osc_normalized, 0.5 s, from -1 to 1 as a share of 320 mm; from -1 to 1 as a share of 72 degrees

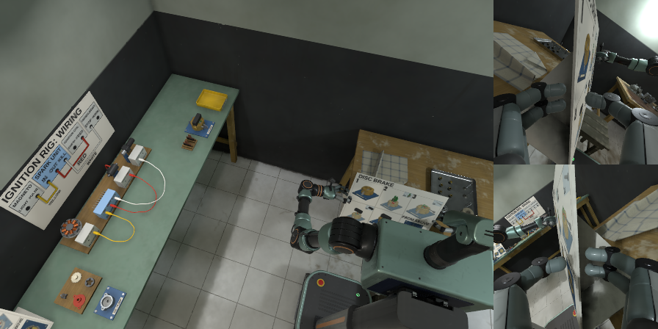R 455 -242 47, 24 96 -13, 83 -27 -49, 23, tips 0 -20 129, 12 20 131, -12 19 130. L 463 153 47, 20 -97 -12, -84 -24 49, 23, tips 0 20 129, 12 -20 130, -12 -20 131. Base. Camera -315 439 1433, 49 17 -85, 31 -95 -1

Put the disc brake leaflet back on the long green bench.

[0.003, 0.032, 0.002, 0.000, 0.000, 0.000, 0.63, 0.000, 0.000, 0.000, 0.000, 0.000, 0.000, 0.000, 0.000, 0.000, 0.000, -0.033, 0.003, 0.000, 0.000, 0.000, 0.63, 0.000, 0.000, 0.000, 0.000, 0.000, 0.000, 0.000, 0.000, 0.000, 0.000, 0.000, 0.000]
